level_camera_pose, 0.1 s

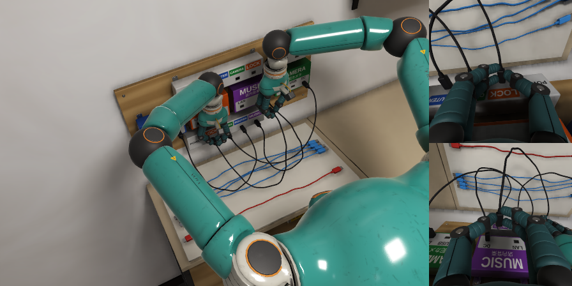R 95 720 821, -3 99 10, -85 2 -53, 5, tips 0 -14 144, 12 8 146, -12 9 146. L -87 826 821, -5 100 8, -97 -3 -26, 5, tips 0 13 144, 12 -9 146, -12 -9 147. Base. Camera 980, -8 71 70, 99 11 0
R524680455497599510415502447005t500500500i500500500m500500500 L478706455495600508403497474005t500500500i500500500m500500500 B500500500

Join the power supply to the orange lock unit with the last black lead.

R524680455497599510415502447000t500524487i500481490m500481491 L478707455495600508403498475000t500498498i500499499m500499498
